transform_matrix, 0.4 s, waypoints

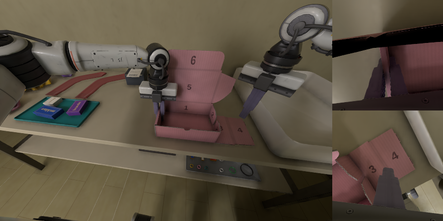R 481 -221 101, 0 0 -100, -63 -77 0, 0. L 493 91 20, 1 0 -100, 2 -100 0, 9. Base. Head 9 43. Camera 151 12 389, 72 11 -68, 15 -99 0
right matrix: 0.774 -0.633 0.000 0.481 -0.633 -0.774 0.000 -0.221 0.001 0.000 -1.000 0.101; gripper: 0.000
left matrix: 1.000 0.022 0.007 0.493 0.022 -1.000 0.003 0.091 0.007 -0.003 -1.000 0.020; gripper: 0.009
base: 0.000 0.000 0.000
head: 0.151 0.752

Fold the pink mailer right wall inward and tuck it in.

right matrix: 0.992 -0.130 0.004 0.500 -0.130 -0.992 -0.003 -0.279 0.004 0.003 -1.000 0.051
left matrix: 1.000 0.023 0.002 0.494 0.023 -1.000 -0.001 0.091 0.002 0.001 -1.000 0.013; gripper: 0.006
head: 0.137 0.753
